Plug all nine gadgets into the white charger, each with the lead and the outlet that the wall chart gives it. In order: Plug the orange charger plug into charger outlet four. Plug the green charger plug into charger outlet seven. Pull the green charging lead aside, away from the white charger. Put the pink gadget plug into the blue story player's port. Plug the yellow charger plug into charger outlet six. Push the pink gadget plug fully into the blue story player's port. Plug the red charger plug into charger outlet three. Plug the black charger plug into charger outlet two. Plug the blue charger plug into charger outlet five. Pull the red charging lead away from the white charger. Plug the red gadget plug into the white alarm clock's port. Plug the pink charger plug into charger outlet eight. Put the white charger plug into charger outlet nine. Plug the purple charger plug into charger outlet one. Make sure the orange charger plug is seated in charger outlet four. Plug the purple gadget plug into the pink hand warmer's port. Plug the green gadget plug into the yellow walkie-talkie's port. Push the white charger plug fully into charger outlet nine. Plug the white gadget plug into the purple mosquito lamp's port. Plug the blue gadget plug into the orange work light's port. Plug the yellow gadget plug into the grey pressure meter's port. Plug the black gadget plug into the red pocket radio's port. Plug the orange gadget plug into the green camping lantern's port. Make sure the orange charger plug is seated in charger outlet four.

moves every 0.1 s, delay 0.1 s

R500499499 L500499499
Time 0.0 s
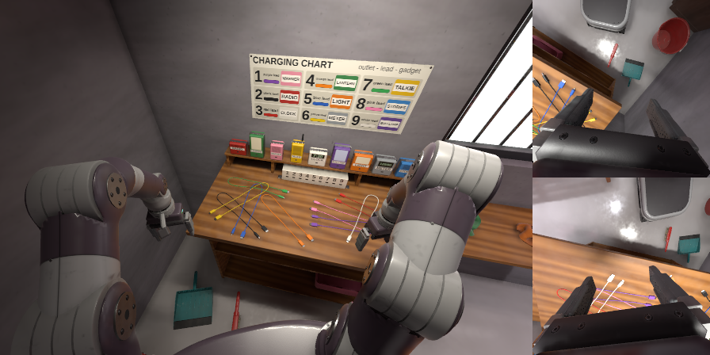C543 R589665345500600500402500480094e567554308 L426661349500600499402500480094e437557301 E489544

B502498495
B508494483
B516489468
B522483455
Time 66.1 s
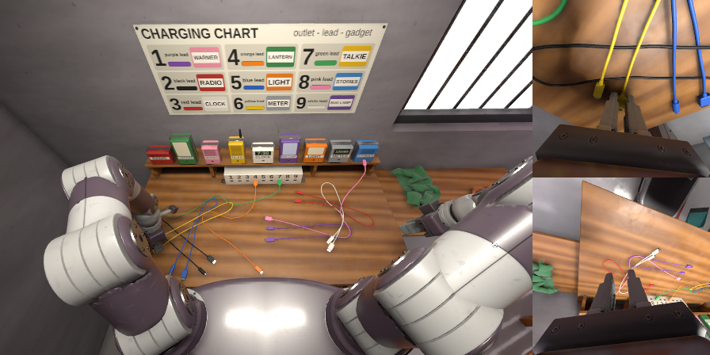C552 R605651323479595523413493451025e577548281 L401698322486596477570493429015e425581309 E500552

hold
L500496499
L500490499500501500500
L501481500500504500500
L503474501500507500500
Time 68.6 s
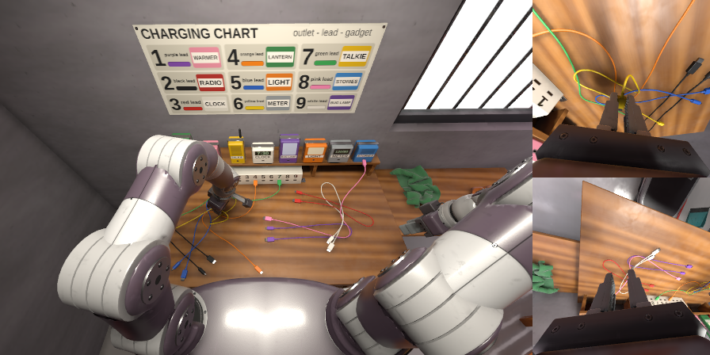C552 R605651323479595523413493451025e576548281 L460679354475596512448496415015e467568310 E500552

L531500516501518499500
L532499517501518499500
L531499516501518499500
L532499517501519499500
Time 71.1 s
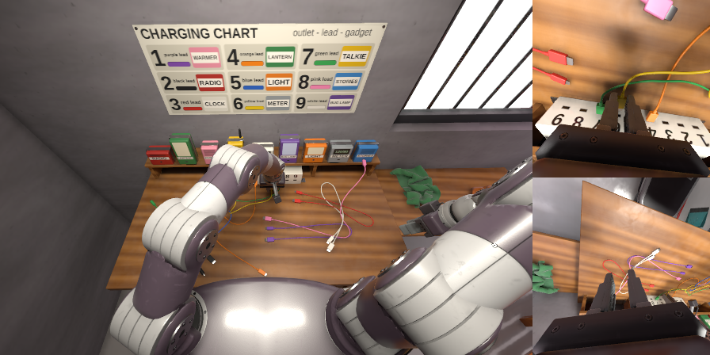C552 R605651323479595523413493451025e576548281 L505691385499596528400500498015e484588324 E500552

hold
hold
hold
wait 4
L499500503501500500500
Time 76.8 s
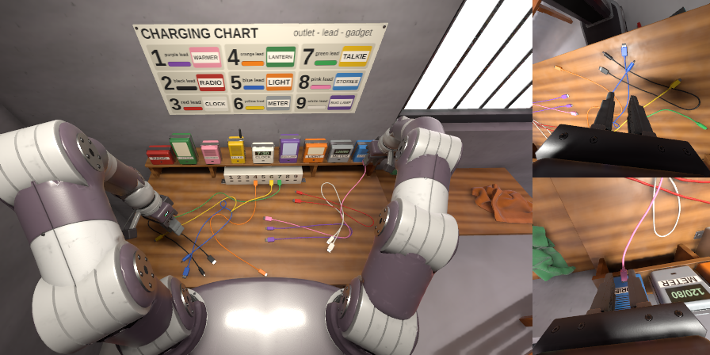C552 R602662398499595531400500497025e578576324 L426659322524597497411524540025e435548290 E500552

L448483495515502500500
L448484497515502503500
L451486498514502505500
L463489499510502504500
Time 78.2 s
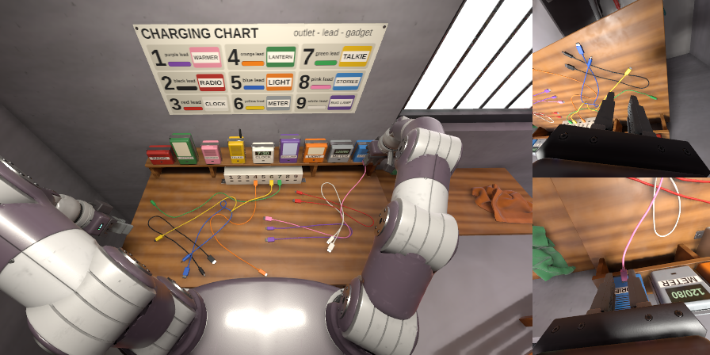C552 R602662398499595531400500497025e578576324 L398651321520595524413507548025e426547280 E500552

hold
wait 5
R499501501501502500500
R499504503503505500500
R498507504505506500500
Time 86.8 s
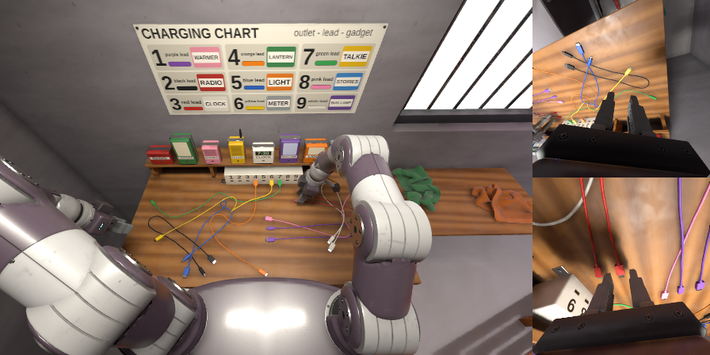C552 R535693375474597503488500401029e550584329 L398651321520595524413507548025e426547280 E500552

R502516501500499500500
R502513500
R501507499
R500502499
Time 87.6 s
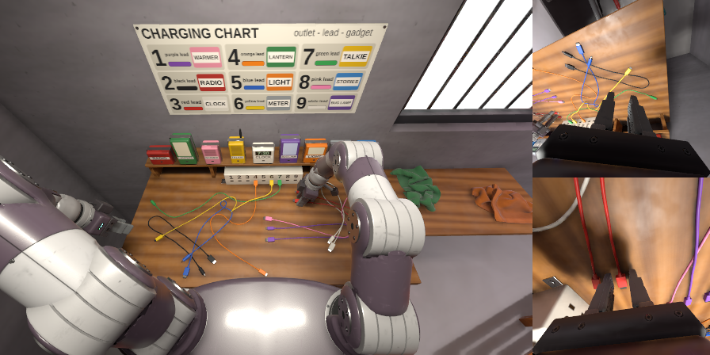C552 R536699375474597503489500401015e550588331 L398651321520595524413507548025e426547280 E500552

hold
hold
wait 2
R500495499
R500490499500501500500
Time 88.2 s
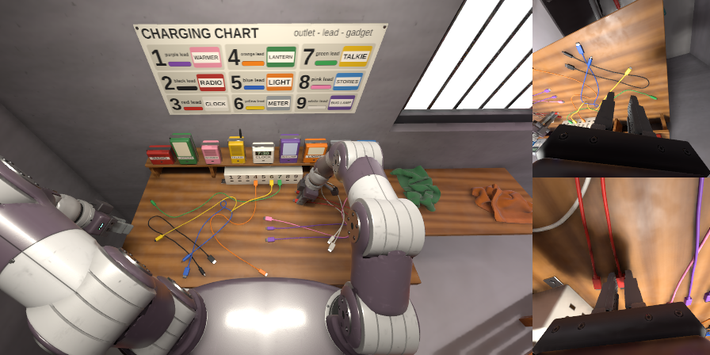C552 R536698375474597503489500401016e550588331 L398651321520595524413507548025e426547280 E500552

R500482499500503500500
R499476499500506500500
R497471499500511500500
R495471499500515501500
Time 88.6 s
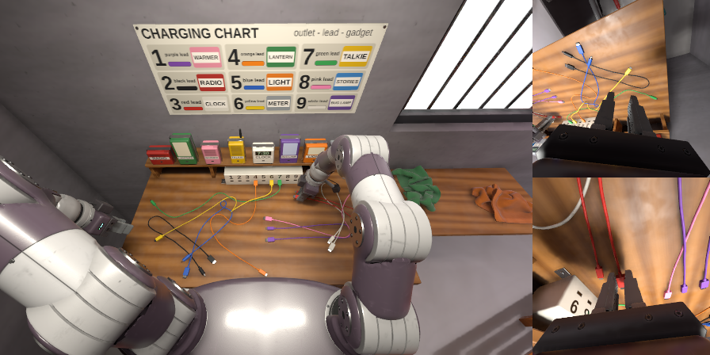C552 R535688375475597506479501402016e550579327 L398651321520595524413507548025e426547280 E500552

R491475500500516501500
R486481501500517500500
R479488502500517500500
R473495502500517501500
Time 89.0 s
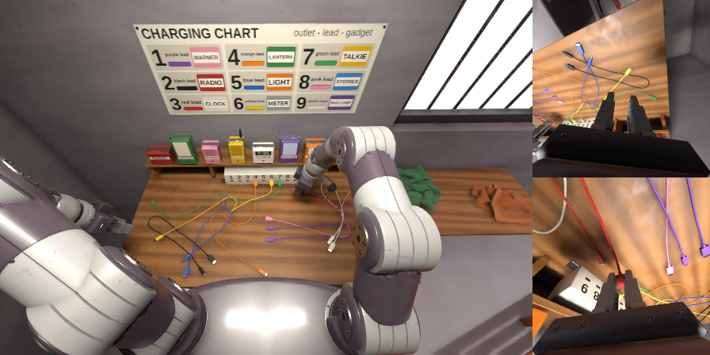C552 R528680376477597513454501411016e545572323 L398651321520595524413507548025e426547280 E500552

R470498502500517501500
R469499502500517501500
R469499501501517501500
R468499502501518501500
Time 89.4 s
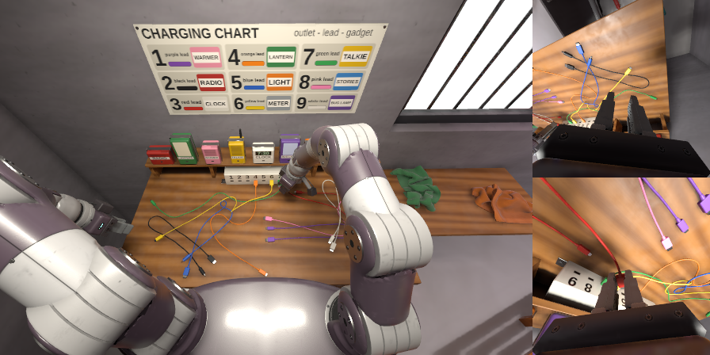C552 R514680377481596518432501426016e536571322 L398651321520595524413507548025e426547280 E500552

R469498502501518500500
R469499502501518500500
R468499502500518501500
R469499502500517501500
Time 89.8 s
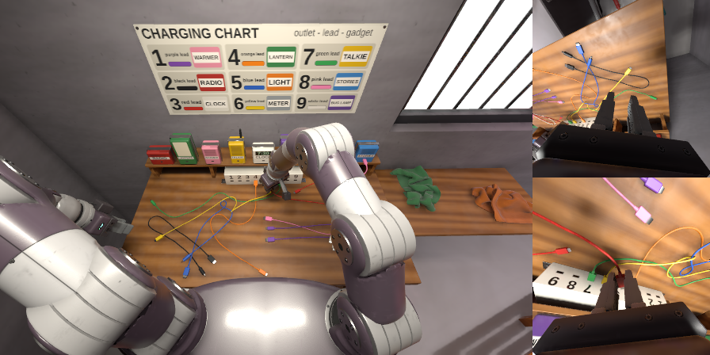C552 R500680378487596523415501448016e525572322 L398651321520595524413507548025e426547280 E500552

R469499502501518501500
R470499502501518501500
R473502501501517501500
R477507501501517501500
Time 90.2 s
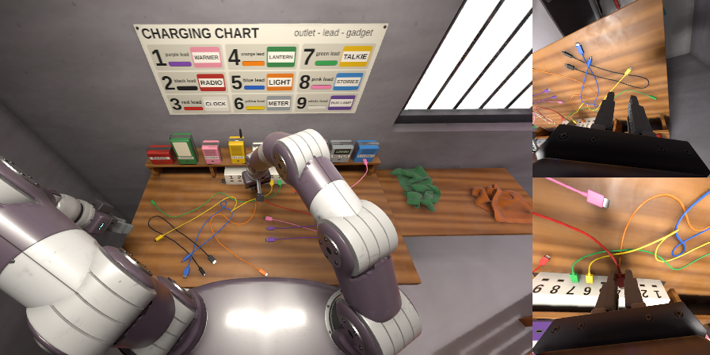C552 R487680379493596527404501472016e516576321 L398651321520595524413507548025e427547280 E500552

R483514502501517500500
R489519504501516500500
R494520507501511501500
R498518510500507501500
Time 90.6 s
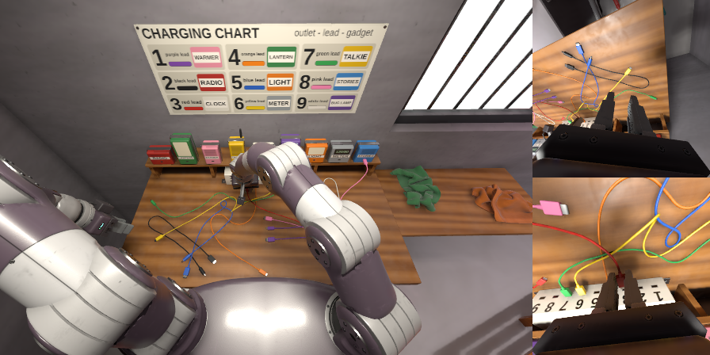C552 R481688381499596528400501495016e510586322 L398651321520595524413507548025e427547280 E500552

R500511510
R501506508
R502502504
hold
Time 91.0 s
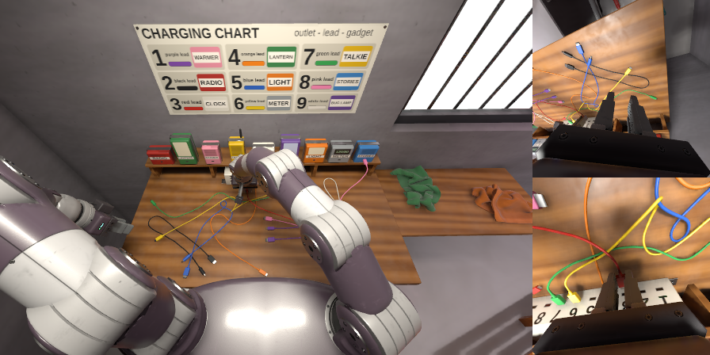C552 R480692385500596528400501497016e509591324 L398651321520595524413507548025e427547280 E500552

hold
hold
hold
hold
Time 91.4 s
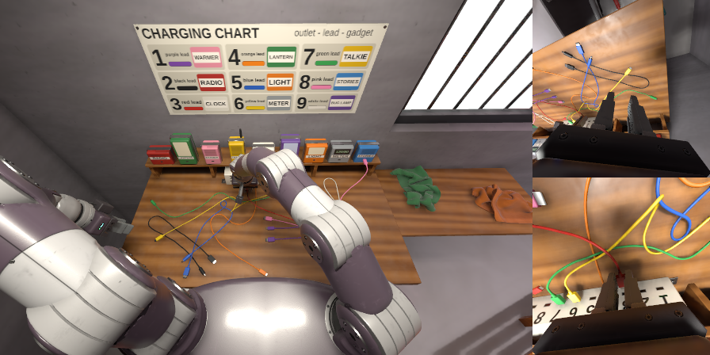C552 R480692385500596528400500497016e509591325 L398651321521595524413507548025e427547280 E500552

hold
hold
hold
hold
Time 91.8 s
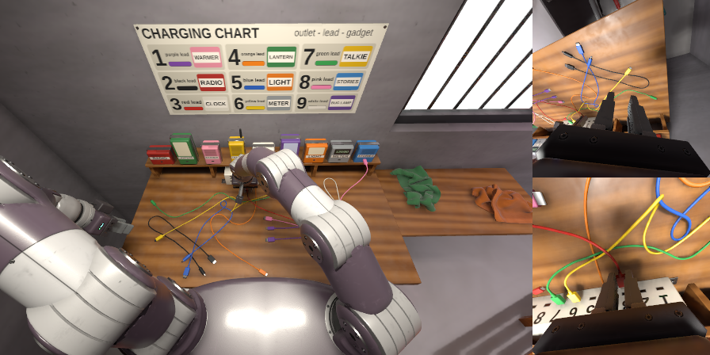C552 R480692385500596528400500497016e509591325 L398651321521595524413507548025e427547280 E500552

hold
hold
hold
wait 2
R501500502501500500500
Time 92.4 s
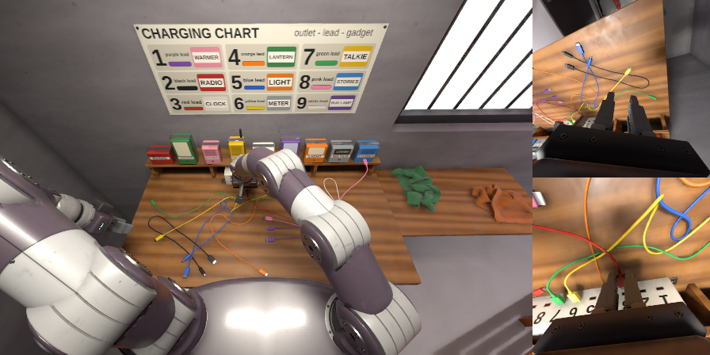C552 R480692385500596528400500497016e509591325 L398651321521595524413507548025e427547280 E500552

R501500506502501500500
R501501509
R501501510501500501500
R501500509
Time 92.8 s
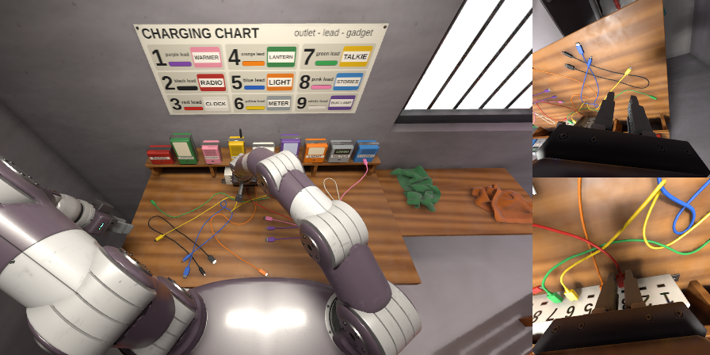C552 R480693389500596529400500498016e510594326 L398651321520595524413507548025e427547280 E500552

R501499508501500500500
R501498507
R501498508
R501498509
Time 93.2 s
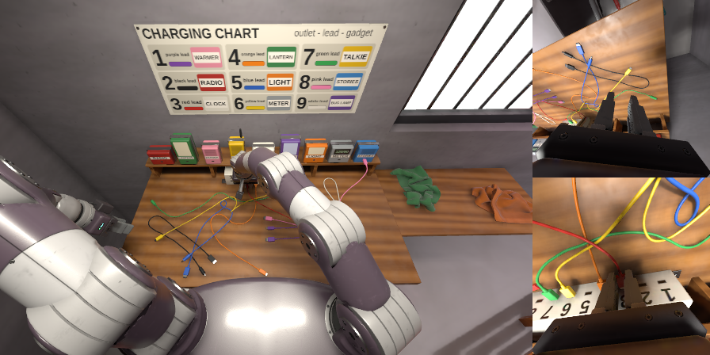C552 R480693392500596529400500498016e510596328 L398651321521595524413507548025e427547281 E500552

R501498509
R501498509
hold
hold
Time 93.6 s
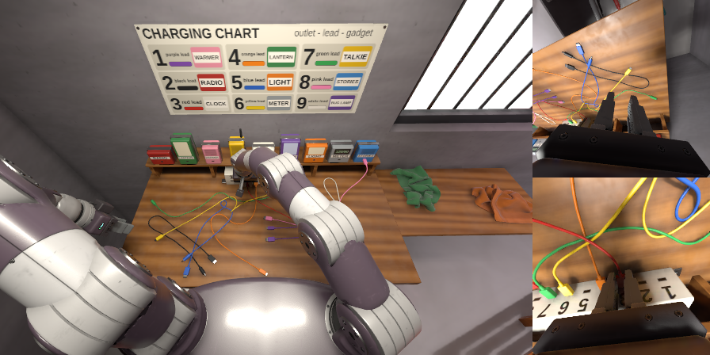C552 R480693393500596528400500498016e510597328 L398651321521595524413507548025e427547281 E500552

hold
hold
R501498501501500500500
R501499498
R501499498500500500500
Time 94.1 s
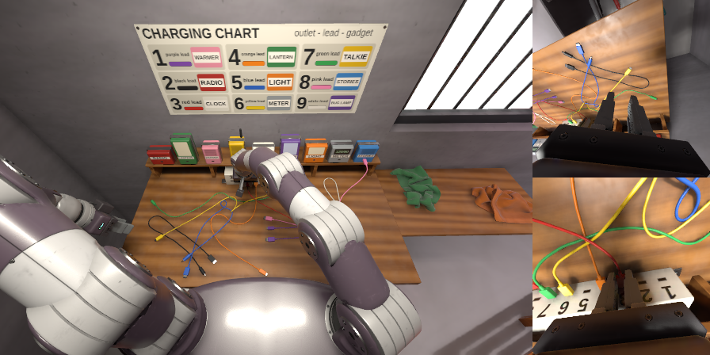C552 R480693392500596529400500498016e510597327 L398651321521595524413507548025e427547280 E500552

hold
hold
hold
hold
R501499498500500500510
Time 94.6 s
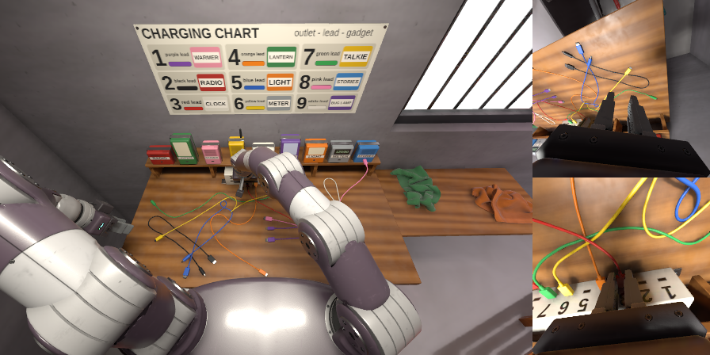C552 R480693392500596528400500498016e510597327 L398651321521595524413507548025e427547280 E500552

hold
hold
hold
hold
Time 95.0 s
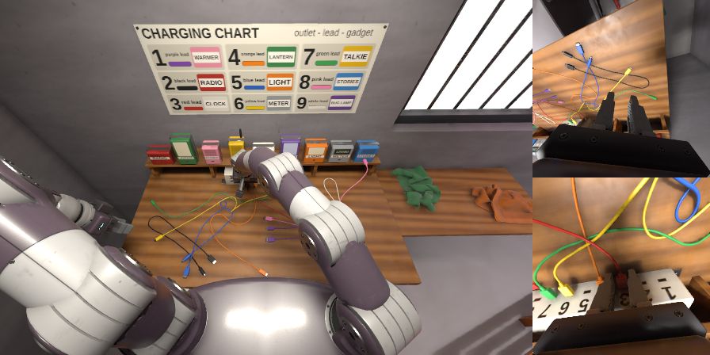C552 R480693392500596528400500498026e510596327 L398651321520595524413507548025e427547280 E500552

hold
R501495496 L499501500501501502500
R502489493 L497504502501503505506
R504479489 L494508504502505509500
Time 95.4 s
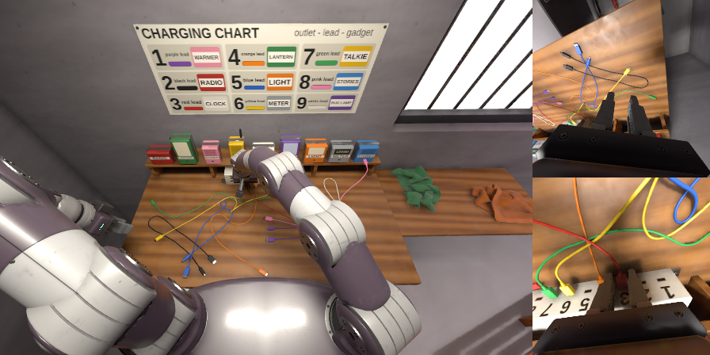C552 R480691390500596528400500498026e510594326 L397652321518595524414503550032e427548280 E500552

R506470487500499501497 L492510506503508512500
R514464486500497501500 L491511507503509514500
R523464485500496500500 L491511508502510515500
R532471481499495500500 L492509508502510515500
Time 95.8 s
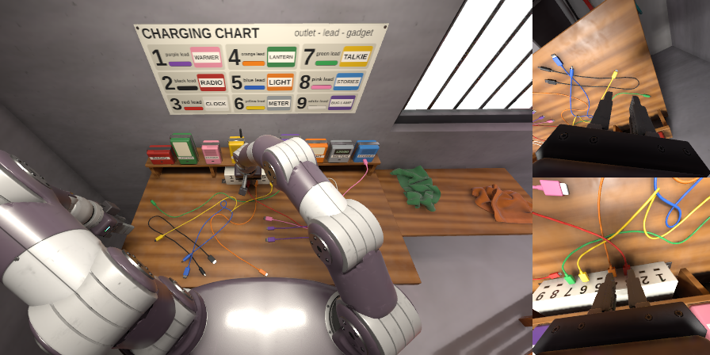C552 R486676384497595530400499494023e515577321 L393658325502596526423485562031e427550282 E500552

R541480478499495500500 L493508509503510515500
R546487475499495501500 L495508509502511515500
R548490474499495501500 L498508507500512514500
R549491473499495500500e527474489 L503508504498513511500e503504503
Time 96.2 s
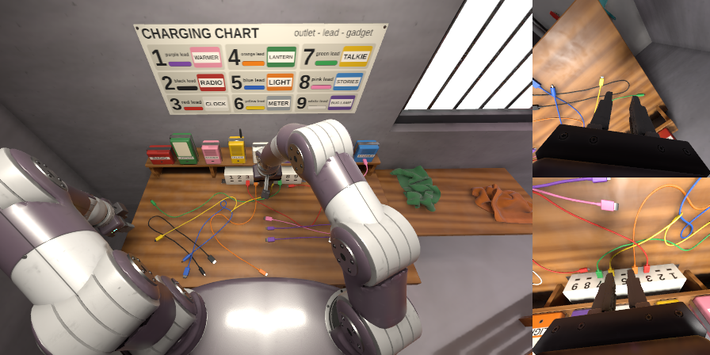C552 R505669375493595529401497486023e527563315 L390662329487595529439469573031e429553284 E500552

R549491473499495500500 L508509500496514509500
R549491474500495500500 L513510496494514507500
R549491474500495500500 L517511492491514505500
R550491473499495500500 L518511491490514504500
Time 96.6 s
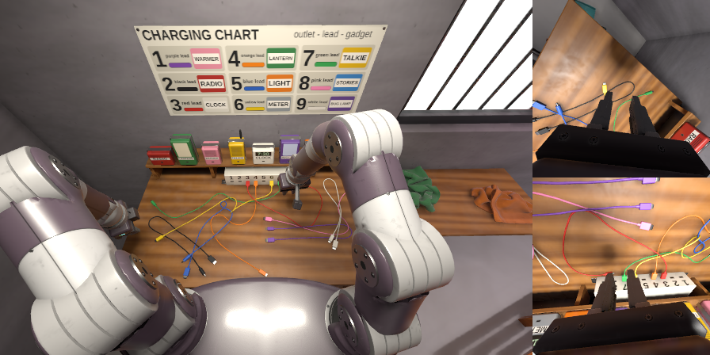C552 R526666364490595529403497478023e540554309 L395668328483596523460472587031e429553289 E500552

R549491474499495500500 L519511491491514503500
R550491473499495500500 L520511491491515503500
R550492472499495500500 L520509490491515502500
R550492472500495500500 L523509492492515500500
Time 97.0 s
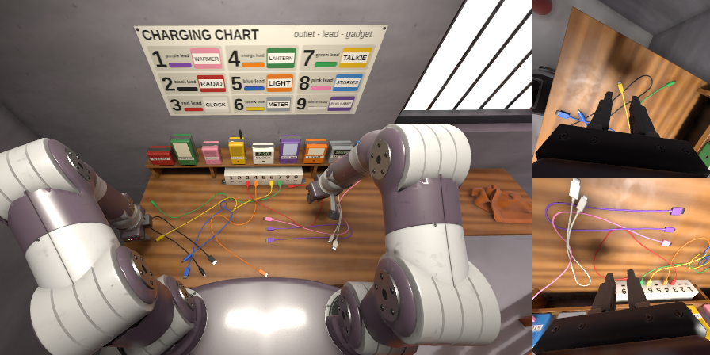C552 R547662353487595528405496470023e552552296 L403673325482598513482484597031e432555292 E500552

R548492474500496500500 L526510495494515498500
R548492474499496500500 L530511497495516496500
R548492474499495500500 L532510497495516494500
R548491474499495500500 L533509497495516493500
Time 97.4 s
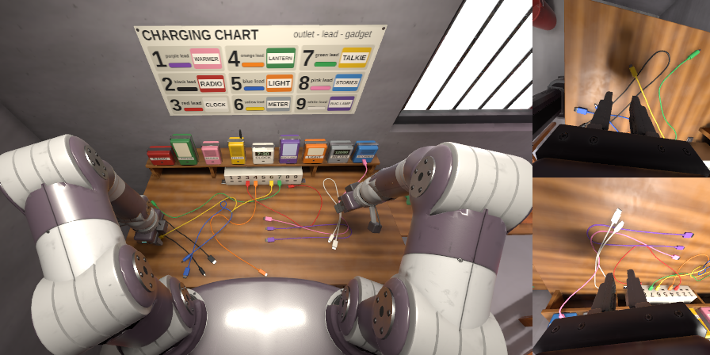C552 R569659342483595527407494463023e560551286 L415677323490599507506493600031e434556298 E500552

R548492474499495500500 L533509496496516494500
R549492474499495500500 L532509495496516494500
R549491474499495500500 L533509494496516493500
R547491475499495500500 L533508493496516493500
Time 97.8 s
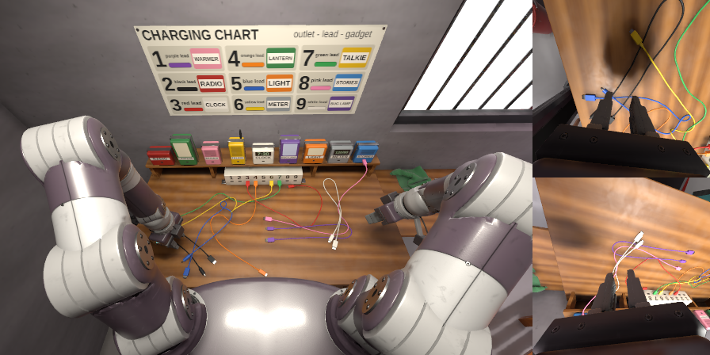C552 R590655331480594526411493456023e568551281 L430682321501600501529498596031e436557306 E500552

R543492476499496500500 L531507493496516493500
R532494481499497499500 L528509491495516492500
R521495488499498499500 L527511490494515491500
R510497494 L524513489494514491500
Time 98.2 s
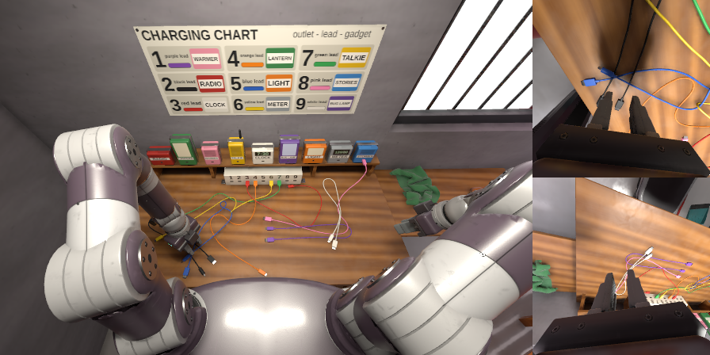C552 R604652324478595524413493451023e574551280 L443686318511599492552501586031e440562308 E500552

L521514489495512491500
L515510492496509493500
L509506495498506495500e502509499
Re497503498 L504503498e501506496
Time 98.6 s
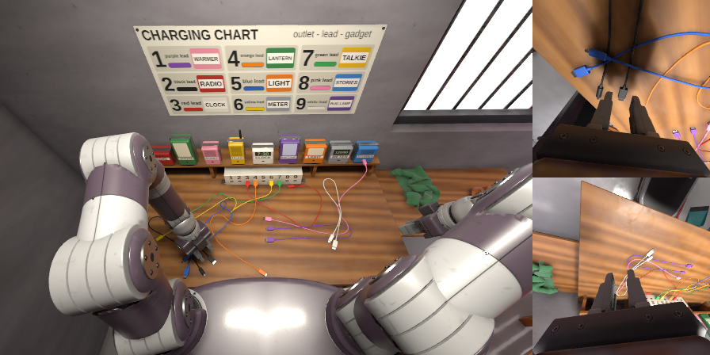C552 R605651323479595524413493451023e574551279 L450690314519597483564501577031e442567310 E500552

Re499500499 L501500499e501502496
Re501498501 Le500501498
hold
hold
